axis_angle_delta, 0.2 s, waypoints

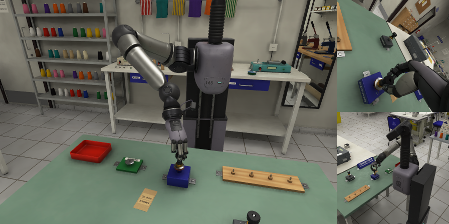R 488 -153 105, 0 0 -100, 96 26 0, 20, tips 13 22 104, 20 55 106, 5 55 105, -8 36 47. Base. Camera 1029 -161 501, -91 -5 -42, -5 100 0

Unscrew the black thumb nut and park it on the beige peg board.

position: 0.0 0.0 0.0; rotation: 0.27 0.04 0.96 0.4; gripper: 0.5; thumb: 0.1 1.1 -0.3; index: -0.1 -0.7 -0.2; middle: 0.1 -0.5 -0.2; ring: 0.0 0.0 0.0
base: 0.0 0.0 0.0
